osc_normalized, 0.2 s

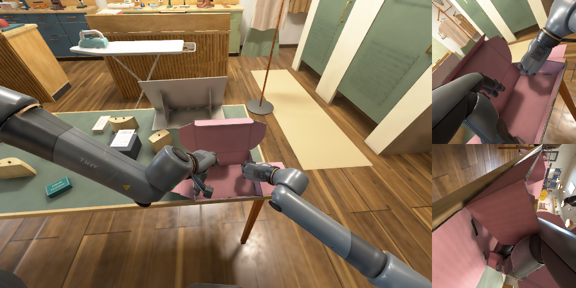R 568 -119 42, 82 -3 -56, -1 100 -6, 0, tips 14 33 124, 23 46 123, 6 47 121, -14 43 56. L 439 50 154, 8 0 -100, -90 43 -7, 96, tips 17 13 122, 29 -106 123, 6 -107 125, -18 -107 121. Base. Head 3 46. Camera 129 5 625, 70 3 -72, 5 -100 0

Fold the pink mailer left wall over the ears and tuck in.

[0.000, 0.000, 0.000, 0.000, 0.000, 0.000, 1.00, 0.000, 0.000, 0.000, 0.000, 0.000, 0.000, 0.000, 0.000, 0.000, 0.000, 0.000, 0.000, -0.008, -0.100, -0.069, 0.020, 0.124, 0.188, -1.00, 0.000, 0.000, 0.000, 0.000, 0.000, 0.000, 0.000, 0.000, 0.000, 0.000, 0.000, 0.000, 0.000, 0.000, 0.000, 0.000, 0.000]
